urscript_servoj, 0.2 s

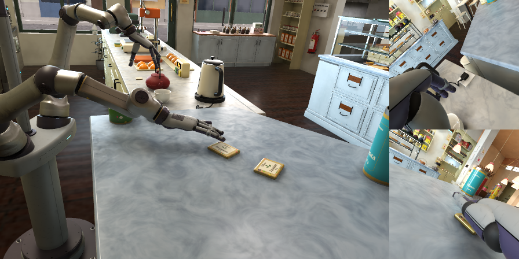R joints -3 50 67 -70 10 61, 813 -225 989, 38 13 -92, 93 -6 37, 22, tips 61 114 82, 32 150 115, 6 155 125, -22 160 106. L joints -27 7 99 -46 57 50, 491 220 1149, 0 0 -100, -99 -17 0, 106, tips 17 12 136, 28 -115 137, 6 -116 138, -18 -116 134. Camera 903 -1116 1473, -10 90 -43, 99 14 6
servoj([-0.0515, 0.8691, 1.1735, -1.2245, 0.1703, 1.0698]) # right
rq_move(203) # right
set_thumb([0.061, 0.114, 0.082]) # right
set_index([0.032, 0.150, 0.115]) # right
set_middle([0.006, 0.155, 0.125]) # right
set_ring([-0.022, 0.160, 0.106]) # right
servoj([-0.4694, 0.1197, 1.7323, -0.7947, 0.9954, 0.8675]) # left
rq_move(0) # left
set_thumb([0.017, 0.012, 0.136]) # left
set_index([0.028, -0.115, 0.137]) # left
set_middle([0.006, -0.116, 0.138]) # left
set_ring([-0.018, -0.116, 0.134]) # left

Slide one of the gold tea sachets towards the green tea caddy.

servoj([-0.0738, 0.8443, 1.1799, -0.9131, 0.1887, 0.8050]) # right
set_thumb([0.061, 0.115, 0.082]) # right
set_middle([0.005, 0.154, 0.125]) # right
servoj([-0.4700, 0.1196, 1.7332, -0.7965, 0.9953, 0.8688]) # left
set_thumb([0.017, 0.011, 0.136]) # left
set_index([0.028, -0.114, 0.137]) # left
set_middle([0.005, -0.116, 0.138]) # left
